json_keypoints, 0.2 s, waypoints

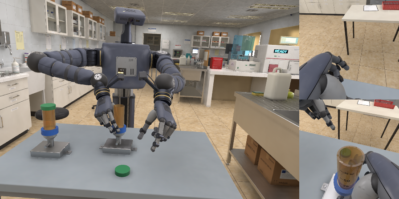R 587 -58 97, 13 49 -87, 97 -26 0, 61, tips 15 9 125, 24 84 125, 6 84 126, -10 41 62, -22 40 56. L 803 24 134, 17 -50 -85, -95 -32 0, 47, tips 15 -4 124, 15 -89 125, 6 -43 74, -10 -40 66, -21 -39 60. Base. Camera 1373 -81 408, -95 18 -24, 17 98 5
{"right": {"points": [571.7, -116.7, 200.6, 547.7, -48.1, 96.9, 625.7, -68.9, 96.5], "thumb": [15.2, 8.6, 124.6], "index": [23.6, 84.3, 125.3], "middle": [6.5, 84.4, 125.5], "ring": [-9.7, 41.2, 61.6], "little": [-21.7, 39.5, 55.8]}, "left": {"points": [782.4, 84.9, 235.1, 771.5, 13.7, 133.4, 835.1, 35.1, 133.7], "thumb": [15.2, -4.1, 124.5], "index": [15.0, -89.3, 125.4], "middle": [6.1, -43.1, 74.3], "ring": [-9.7, -40.3, 66.0], "little": [-21.1, -39.3, 59.6]}, "base": [0.0, 0.0, 0.000]}

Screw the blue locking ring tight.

{"right": {"points": [590.7, -120.3, 201.8, 549.0, -60.1, 98.7, 629.0, -58.0, 98.6], "thumb": [15.0, 8.8, 124.6], "index": [23.5, 84.3, 125.3], "middle": [6.4, 84.5, 125.5], "ring": [-9.7, 41.0, 63.1], "little": [-20.6, 38.1, 58.1]}, "left": {"points": [782.7, 85.1, 234.8, 771.9, 14.0, 133.1, 835.2, 35.3, 133.4], "thumb": [15.2, -4.2, 124.5], "index": [15.1, -88.9, 125.3], "middle": [6.1, -43.1, 74.4], "ring": [-9.7, -40.2, 66.1], "little": [-20.9, -39.3, 59.7]}}
